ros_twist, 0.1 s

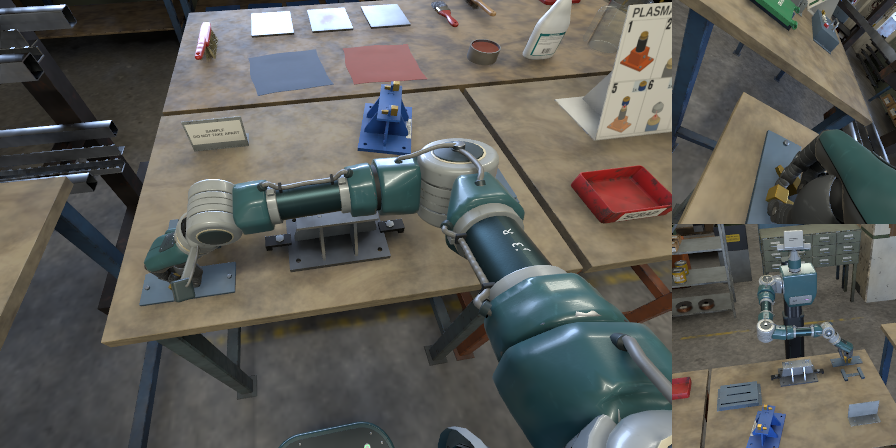R 423 211 26, 1 2 -100, 23 97 2, 2, tips 15 34 124, 16 59 126, 6 44 71, -10 40 62, -21 39 56. Base. Head -10 54. Camera 126 -14 556, 58 -10 -81, -17 -99 0

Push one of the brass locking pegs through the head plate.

twist: {linear: {x: 0.002, y: 0.007, z: 0.073}, angular: {x: 0.00, y: 0.00, z: 0.00}}
gripper: {position: 0.000}
thumb: {thumb_x: 0.000, thumb_y: 0.000, thumb_z: 0.000}
index: {index_x: 0.000, index_y: 0.000, index_z: 0.000}
middle: {middle_x: 0.000, middle_y: 0.000, middle_z: 0.000}
ring: {ring_x: 0.000, ring_y: 0.000, ring_z: 0.000}
little: {little_x: -0.006, little_y: -0.010, little_z: -0.005}
cmd_vel: {linear: {x: 0.000, y: 0.000}, angular: {z: 0.00}}
head: {pan: 0.00, tilt: 0.00}
